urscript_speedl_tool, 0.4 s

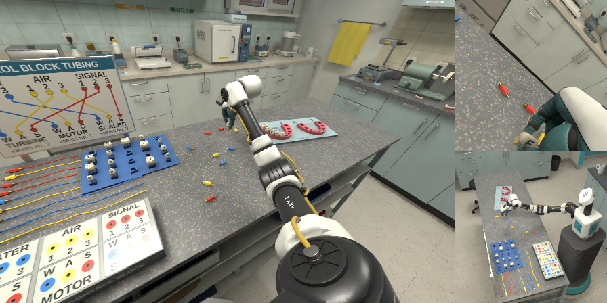R 31 398 679, 8 100 5, -53 0 85, 4, tips 15 32 124, 16 58 126, 6 45 63, -10 42 56, -22 42 51. Base. Head -46 35. Camera 1385, 4 63 77, 100 -6 0

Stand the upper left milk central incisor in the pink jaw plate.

speedl(in_tool([-0.226, -0.064, 0.028, 0.01, 0.00, -0.03]), a=5)
rq_move(255)
set_thumb([0.003, 0.000, -0.001])
set_index([0.000, 0.000, 0.000])
set_middle([0.000, 0.000, 0.000])
set_ring([0.000, 0.000, 0.000])
set_little([0.000, 0.000, 0.000])
set_base([0.000, 0.000, 0.000])
set_head([0.00, 0.00])
